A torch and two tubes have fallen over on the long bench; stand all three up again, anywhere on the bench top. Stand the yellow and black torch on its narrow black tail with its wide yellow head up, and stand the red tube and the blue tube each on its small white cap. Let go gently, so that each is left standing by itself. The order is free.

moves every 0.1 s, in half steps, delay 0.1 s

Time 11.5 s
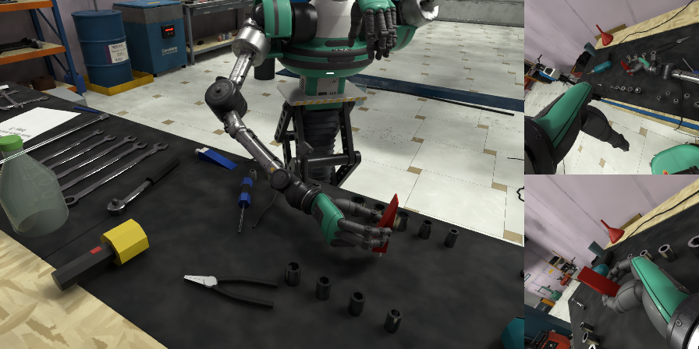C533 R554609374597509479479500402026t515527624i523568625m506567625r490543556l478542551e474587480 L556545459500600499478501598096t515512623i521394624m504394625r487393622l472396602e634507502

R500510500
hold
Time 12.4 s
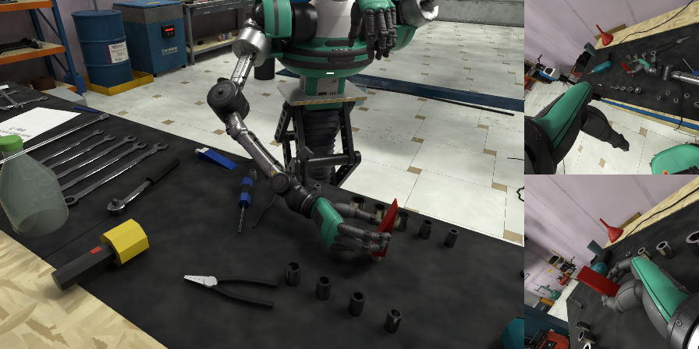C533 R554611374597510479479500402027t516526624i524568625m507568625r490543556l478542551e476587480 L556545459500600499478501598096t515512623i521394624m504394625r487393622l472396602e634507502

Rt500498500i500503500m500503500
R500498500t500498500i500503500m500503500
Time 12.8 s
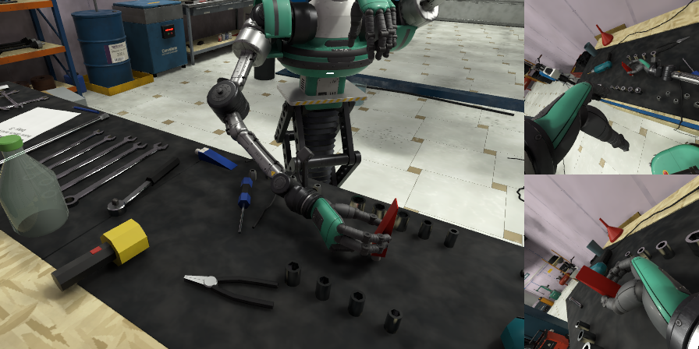C533 R554612374597510479479500402033t516523624i523571625m507571625r490543556l478542551e476587480 L556545459500600499478501598096t515512623i521394624m504394625r487393622l472396602e634507502

R492494504t500482500i500518500m500517500r500498507l501498506
R482490504t500481500i500517500m500518500
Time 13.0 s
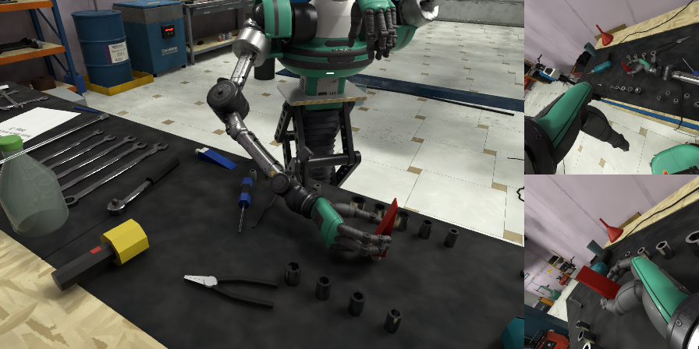C533 R554611374597510479479500402046t515517624i523578625m507578625r490541559l478540553e475587480 L556545459500600499478501598096t515512623i521394624m504394625r487393622l472396602e634507502

R468484506t500483500i500513500m500516499l500500503
R458478510i500509500m499511500r500500502l500500502
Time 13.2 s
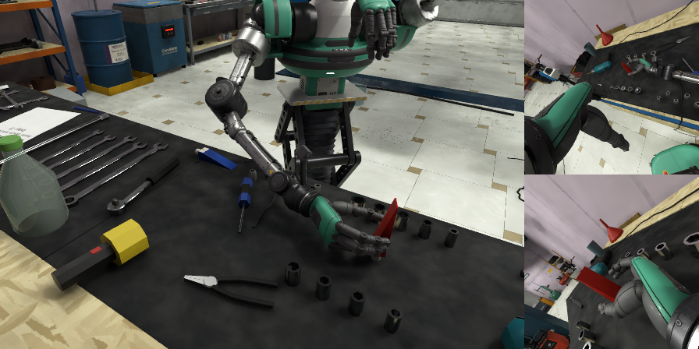C533 R553611374597510479479500402069t515506624i523590625m507589626r490541562l479540557e474587480 L556545459500600499478501598096t515512623i521394624m504394625r487393622l472396602e634507502

R450474512r500500502l500500502
R448474512498498502500r500500502
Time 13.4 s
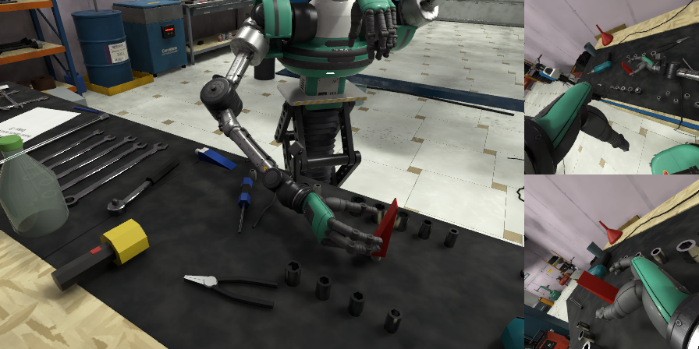C533 R549609375597510479479500402086t515496624i523597625m507598625r490541564l478540558e469586481 L556545459500600499478500598096t515512623i521394624m504394625r487393622l472396602e634507502

R452476508494494514500
R456480504490490526500
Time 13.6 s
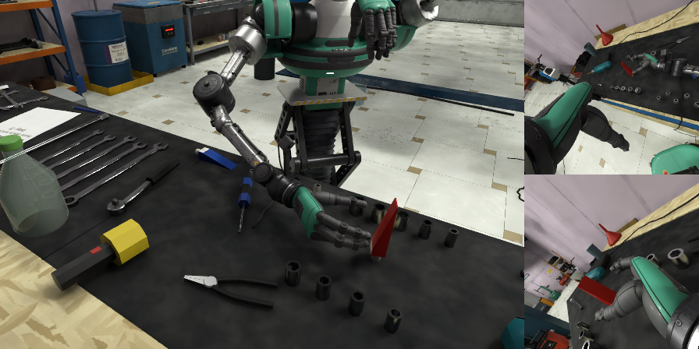C533 R543606376597510479479500402090t515495624i523599625m506600626r490541565l478539559e465583483 L556545459500600499478501598096t515512623i521394624m504394625r487393622l472396602e634507502

R454482502488488534500
R448484502488486536500
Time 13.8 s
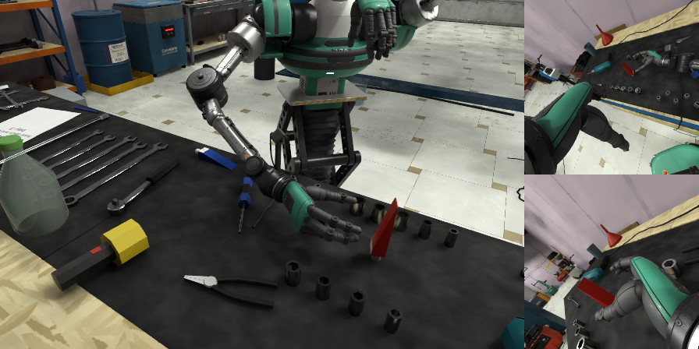C533 R539604377597518482482495402090t515495624i523599625m506600626r490541565l478539559e460578482 L556545459500600499478501598096t515512623i521394624m504394625r487393622l472396602e634507502

R442484502488486536500
R436484502488486536500
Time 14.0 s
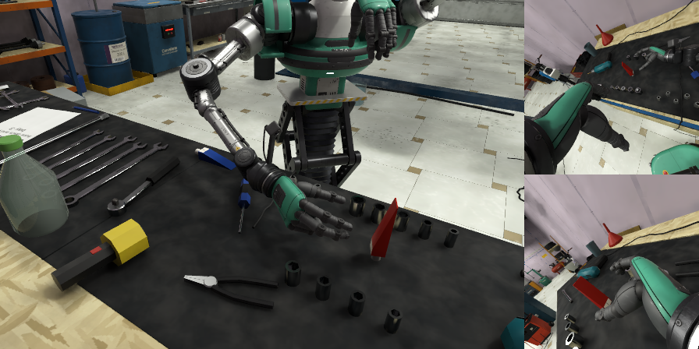C533 R533603377594529485488489401090t515495624i523599625m506600626r490541565l478539559e457571482 L556545459500600499478500598096t515512623i521394624m504394625r487393622l472396602e634507502

R430484502488486536500
R426484500486488538500
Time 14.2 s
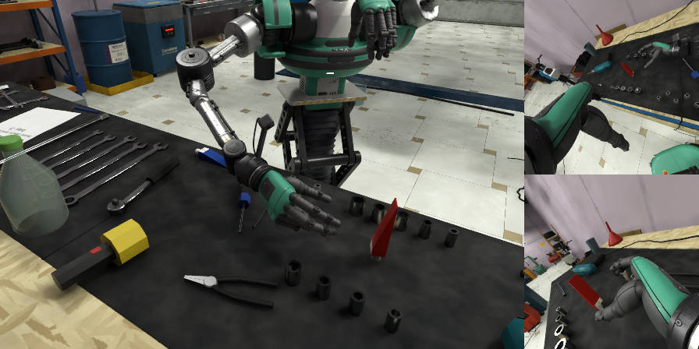C533 R527602378591540488494483402090t515495624i523599625m506600626r490541565l478539559e454565481 L556545459500600499478501598096t515512623i521394624m504394625r487393622l472396602e634507502

R424486500486488538500
R422486500488486536500
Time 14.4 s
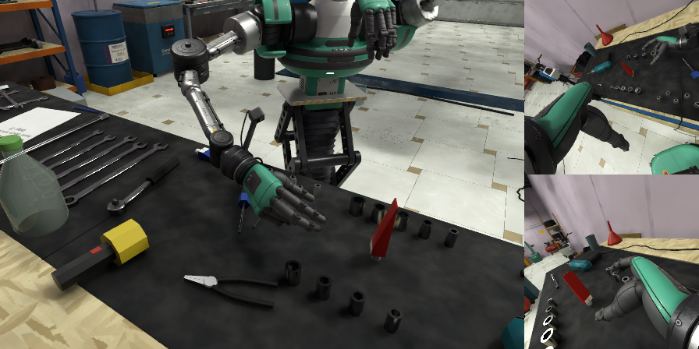C533 R519601378585551489501478402090t515495624i523599625m506600626r490541565l478539559e451559482 L556545459500600499478501598096t515512623i521394624m504394625r487393622l472396602e634507502

R418486498488486536500
R414488498488486536500
